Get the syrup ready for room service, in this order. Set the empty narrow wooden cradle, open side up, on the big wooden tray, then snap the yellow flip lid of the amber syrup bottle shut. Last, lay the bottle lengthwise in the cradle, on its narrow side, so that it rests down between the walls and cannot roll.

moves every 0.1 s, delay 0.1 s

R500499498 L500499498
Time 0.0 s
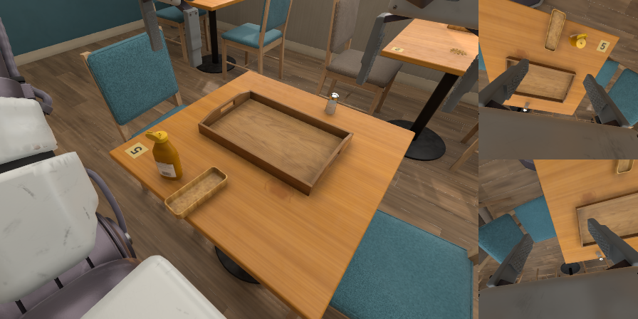C546 R560547329500600500423500563104e551483254 L471551370500600500423500563104e442483315

R500497498 L500497498
R500492498e500495503 L500492498e502494502
R500485498e500487503 L500485498e502486502
R500478498e500481503 L500477498e502479502
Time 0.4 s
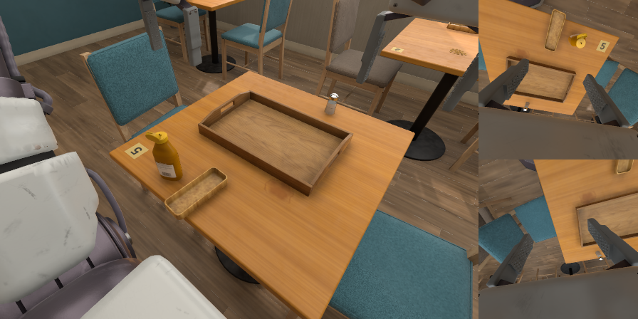C546 R560547329500600500423500563104e551483253 L471551370500600500423500563104e443482315

R500473498e500480503 L500472498e505476501
R500471498e499479503 L500470498e507476501
R501474498e499480503 L500474498e505477502
R500476498e500480504 L501476499e503478502
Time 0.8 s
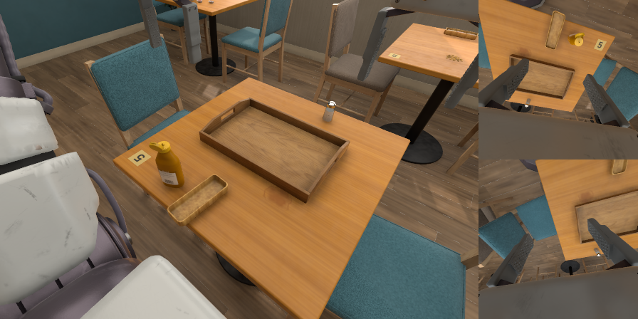C546 R560545329500600500423500563104e551484254 L471550370500600500423500563104e444483314

R500478498e500480504 L500478499e502478503
R500476498e500480503 L500476498e503478502
R500477498e500480503 L500476498e502478502
R500476498e500480503 L501476498e502478502
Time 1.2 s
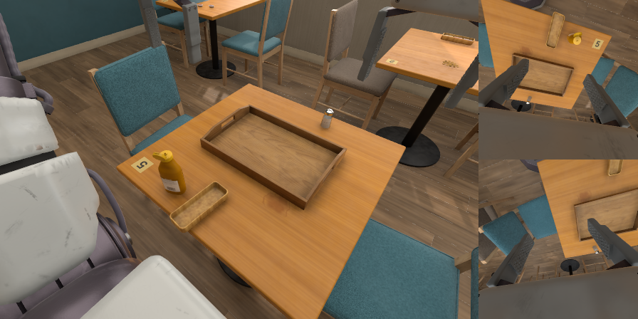C546 R560545329500600500423500563104e551484253 L471550370500600500423500563104e444483314

R500478498e500480504 L501478498e501479503
R500477498e500480503 L500477498e502478503
R500479498e501480503 L500478498e501479503
R500482498e501480503 L500482498e498481504
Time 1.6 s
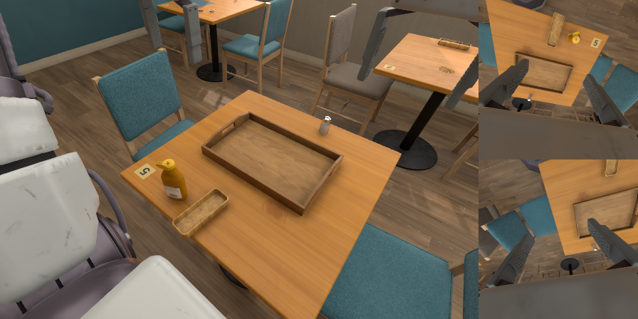C546 R560546329500600500422500563104e551484253 L471550370500600500422500563104e444483314

R501489498e501487504 L500489498e497487504
R500496498
hold
hold
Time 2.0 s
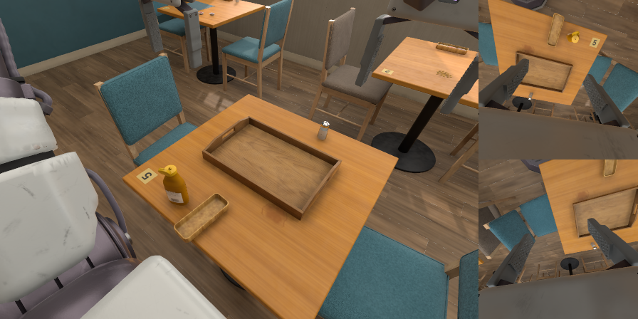C546 R560548329500600500423500563104e551483254 L471552370500600500423500563104e442483315

hold
hold
L492507495502500499500e487502497
L483517493503501498500e472505491
